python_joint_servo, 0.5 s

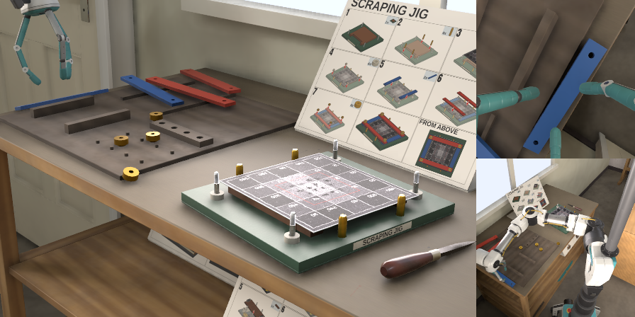R joints 94 16 -104 82 96 -95 8, 599 -76 66, -16 -26 -95, 52 80 -30, 64, tips 0 -31 199, 36 21 200, -37 21 199. Torso joints 372. Base. Camera -891 -947 508, 90 26 -36, 28 -96 0
arm.servo_j([1.646, 0.273, -1.809, 1.431, 1.683, -1.658, 0.145])
arm.gripper.move(0.064)
arm.move_thumb(0.000, -0.031, 0.199)
arm.move_index(0.036, 0.021, 0.200)
arm.move_middle(-0.037, 0.021, 0.199)
torso.move(0.372)
base.move(0.000, 0.000, 0.000)

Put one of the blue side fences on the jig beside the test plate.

arm.servo_j([1.587, 0.231, -1.848, 1.320, 1.653, -1.595, 0.082])
arm.move_index(0.037, 0.021, 0.200)
